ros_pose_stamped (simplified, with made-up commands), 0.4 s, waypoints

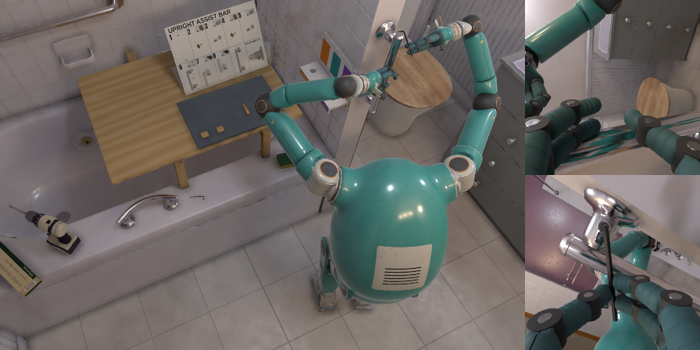R 446 -74 1288, -33 94 -9, 53 10 -84, 0, tips 0 -8 145, 12 7 147, -12 8 146. L 397 -16 1185, 46 -80 -39, -20 33 -92, 22, tips 0 20 145, 12 -19 147, -12 -19 147. Base. Camera -680 500 2329, 52 -4 -85, -5 -100 2
right_pose: {position: {x: 0.4463, y: -0.0736, z: 1.2881}, orientation: {x: -0.666, y: -0.321, z: -0.075, w: 0.669}}
right_gripper: {position: 0.0000}
right_thumb: {thumb_x: 0.0000, thumb_y: -0.0082, thumb_z: 0.1451}
right_index: {index_x: 0.0115, index_y: 0.0068, index_z: 0.1465}
right_middle: {middle_x: -0.0115, middle_y: 0.0079, middle_z: 0.1460}
left_pose: {position: {x: 0.3965, y: -0.0162, z: 1.1848}, orientation: {x: -0.218, y: 0.804, z: -0.534, w: 0.144}}
left_gripper: {position: 0.0218}
left_thumb: {thumb_x: 0.0000, thumb_y: 0.0199, thumb_z: 0.1454}
left_index: {index_x: 0.0115, index_y: -0.0190, index_z: 0.1466}
left_middle: {middle_x: -0.0115, middle_y: -0.0189, middle_z: 0.1465}
base: {forward: 0.0000, left: 0.0000, turn_left: 0.000}

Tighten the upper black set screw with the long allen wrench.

right_pose: {position: {x: 0.4381, y: -0.0772, z: 1.3221}, orientation: {x: -0.729, y: -0.132, z: 0.144, w: 0.656}}
right_thumb: {thumb_x: 0.0000, thumb_y: 0.0190, thumb_z: 0.1288}
right_index: {index_x: 0.0115, index_y: -0.0186, index_z: 0.1318}
right_middle: {middle_x: -0.0115, middle_y: -0.0149, middle_z: 0.1333}
left_pose: {position: {x: 0.3987, y: -0.0162, z: 1.1840}, orientation: {x: -0.216, y: 0.806, z: -0.533, w: 0.140}}
left_gripper: {position: 0.0214}
left_thumb: {thumb_x: 0.0000, thumb_y: 0.0200, thumb_z: 0.1454}
left_index: {index_x: 0.0115, index_y: -0.0192, index_z: 0.1466}
left_middle: {middle_x: -0.0115, middle_y: -0.0199, middle_z: 0.1471}
base: {forward: 0.0001, left: 0.0001, turn_left: 0.000}
